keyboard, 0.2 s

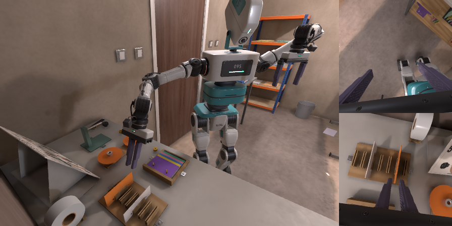R -164 505 487, -22 92 -31, -85 -2 53, 20. L 655 273 864, 0 100 0, -98 0 -19, 128. Base. Camera 623, 0 47 88, 100 0 0

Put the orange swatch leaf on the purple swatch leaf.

R> a4 f10 s6 e1 l1
